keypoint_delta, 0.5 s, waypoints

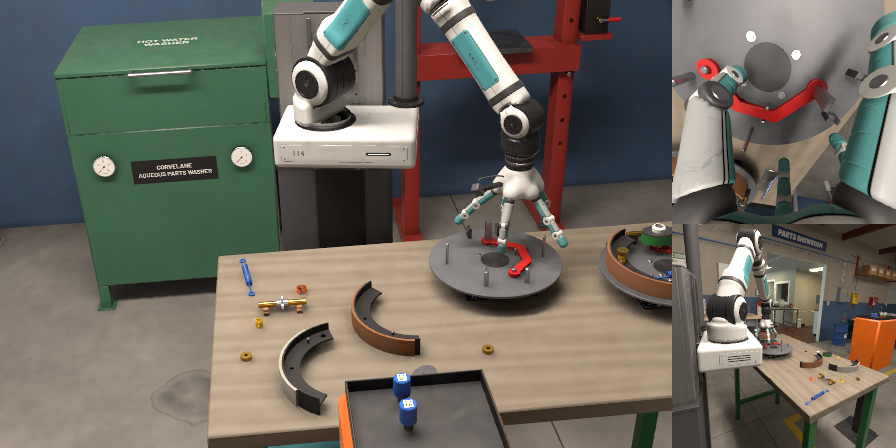R 343 910 1609, 0 100 0, 49 -1 87, 133, tips 0 -76 150, 112 -37 129, 43 60 150, -43 60 150, -113 -37 129. Base. Camera 1006, -2 48 88, 100 4 0

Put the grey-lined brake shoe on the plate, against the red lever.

R497491498482500480517500519t500494497i499500501m508510497r492510497l500500500 B500500500
